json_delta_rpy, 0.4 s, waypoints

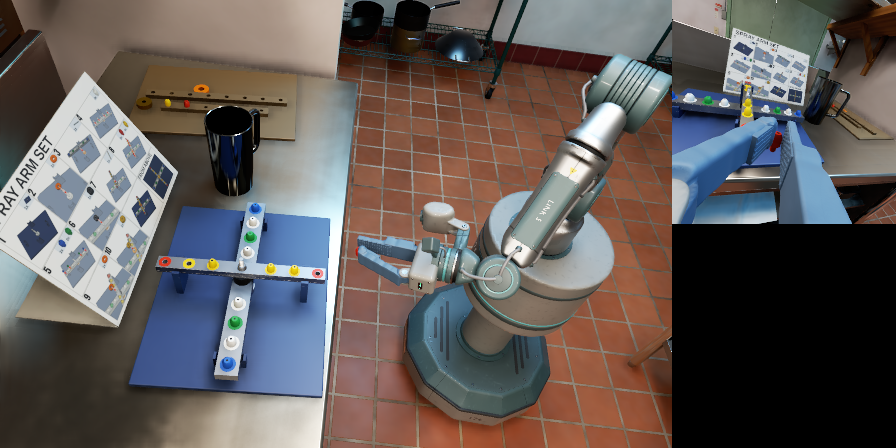R 517 350 1036, 96 -21 -18, -21 -98 1, 11. Base. Camera 555 937 1777, 2 -65 -76, -98 -14 10

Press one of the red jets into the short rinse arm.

{"arm": {"position": {"x": 68.1, "y": 33.9, "z": 5.4}, "rotation": {"roll": 0.2, "pitch": -0.5, "yaw": 0.0}, "grip": 0.11}, "base": {"forward": -0.3, "left": 0.1, "turn_left": 0.0}}
